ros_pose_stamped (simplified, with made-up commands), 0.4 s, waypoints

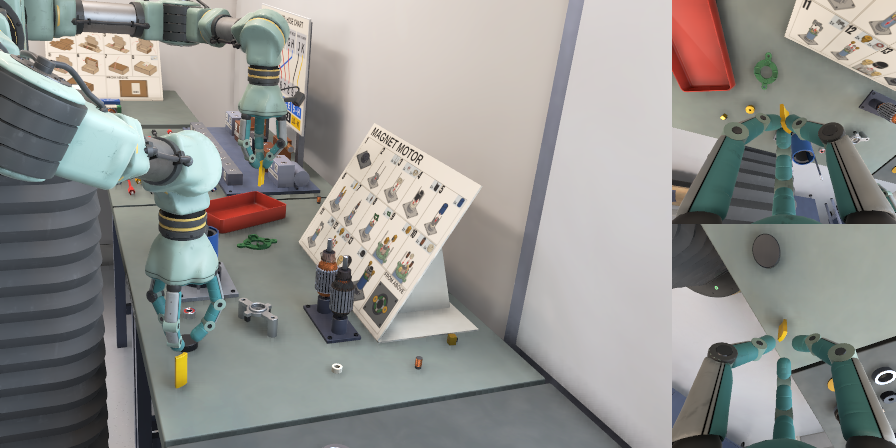R 284 -389 886, 0 0 -100, 57 -82 0, 23, tips 0 -20 146, 17 10 146, -17 10 146. L 512 39 1000, 0 -3 -100, 78 -63 2, 5, tips 0 10 147, 10 -6 147, -9 -5 147. Base. Camera 136 -1222 1378, 37 86 -36, 93 -37 8
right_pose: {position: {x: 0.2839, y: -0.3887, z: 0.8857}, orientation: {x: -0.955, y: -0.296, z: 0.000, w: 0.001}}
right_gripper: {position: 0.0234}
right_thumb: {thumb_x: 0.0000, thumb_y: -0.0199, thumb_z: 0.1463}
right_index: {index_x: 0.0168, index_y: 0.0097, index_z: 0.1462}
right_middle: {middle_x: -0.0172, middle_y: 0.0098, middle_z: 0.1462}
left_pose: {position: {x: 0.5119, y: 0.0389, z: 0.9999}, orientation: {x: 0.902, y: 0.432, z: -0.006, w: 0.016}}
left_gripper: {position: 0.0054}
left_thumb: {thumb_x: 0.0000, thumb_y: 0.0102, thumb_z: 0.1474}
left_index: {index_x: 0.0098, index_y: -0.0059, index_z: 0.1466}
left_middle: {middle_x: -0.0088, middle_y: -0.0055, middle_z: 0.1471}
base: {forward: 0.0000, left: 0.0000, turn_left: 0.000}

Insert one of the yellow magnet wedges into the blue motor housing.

right_pose: {position: {x: 0.2836, y: -0.3886, z: 0.8858}, orientation: {x: -0.956, y: -0.292, z: -0.001, w: 0.000}}
right_gripper: {position: 0.0240}
right_thumb: {thumb_x: 0.0000, thumb_y: -0.0205, thumb_z: 0.1465}
right_index: {index_x: 0.0172, index_y: 0.0098, index_z: 0.1464}
right_middle: {middle_x: -0.0176, middle_y: 0.0099, middle_z: 0.1463}
left_pose: {position: {x: 0.4182, y: -0.0198, z: 1.0343}, orientation: {x: 0.993, y: 0.111, z: -0.008, w: 0.026}}
left_gripper: {position: 0.0000}
left_thumb: {thumb_x: 0.0000, thumb_y: 0.0042, thumb_z: 0.1445}
left_index: {index_x: 0.0085, index_y: -0.0022, index_z: 0.1454}
left_middle: {middle_x: -0.0065, middle_y: -0.0009, middle_z: 0.1453}
